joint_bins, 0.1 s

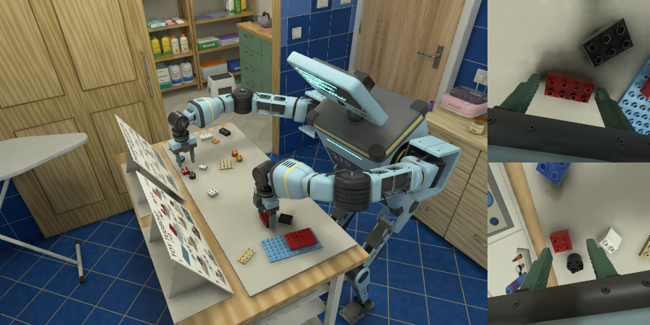R joints 129 54 -102 58 -82 89 -84, 599 -509 908, 0 1 -100, -100 4 0, 51. L joints 133 3 -107 85 -76 75 -110, 488 -46 873, 1 0 -100, 15 99 1, 82. Torso joints 361. Base. Camera 1001 691 1764, -41 -70 -58, -84 53 -5

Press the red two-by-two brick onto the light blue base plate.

128 128 128 128 128 128 128 119 128 128 128 128 128 128 128 191 128 128 128 128
